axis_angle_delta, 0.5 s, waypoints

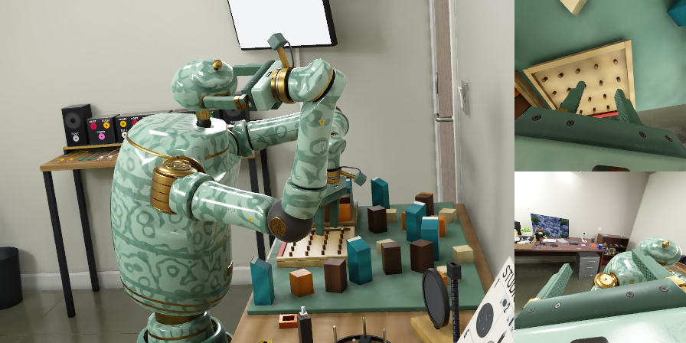R 289 -364 495, -93 36 2, 34 86 38, 110. L 432 -40 91, -8 4 -100, -46 -89 1, 55. Base. Camera 608 -1713 638, -19 95 -23, 98 17 -10

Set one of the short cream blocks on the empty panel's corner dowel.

right position: 6.3 11.7 1.1; rotation: -0.46 -0.02 -0.89 25.9
left position: 11.8 0.7 -0.9; rotation: -0.10 -0.14 -0.98 25.4; gripper: 5.4
base: 0.0 0.0 0.0
